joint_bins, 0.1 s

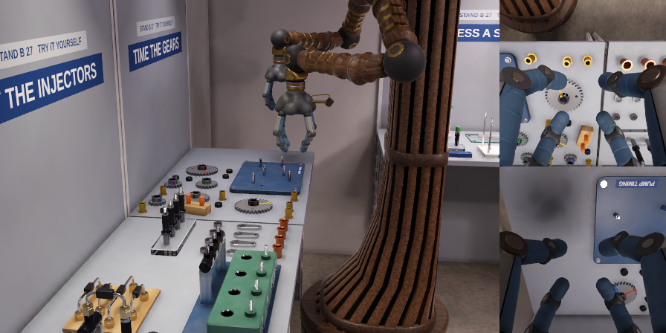R joints 86 55 -117 132 48 -96 6, 423 -290 263, 0 0 -100, 70 71 0, 62, tips 0 -40 179, 41 0 178, 0 41 178, -41 0 179. L joints 107 61 -132 142 40 -91 2, 306 330 253, 0 0 -100, -71 70 0, 62, tips 0 41 179, 41 0 179, 0 -41 179, -41 0 179. Torso joints 602. Base. Camera 163 2208 742, 15 -95 -29, -99 -15 0

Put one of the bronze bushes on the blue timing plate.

128 128 128 128 128 128 128 80 128 128 128 128 128 128 128 128 128 128 128 128 128 128 129 129 128 127 128 81 128 128 128 128 128 128 128 128 128 128 128 128 121 128 128 128
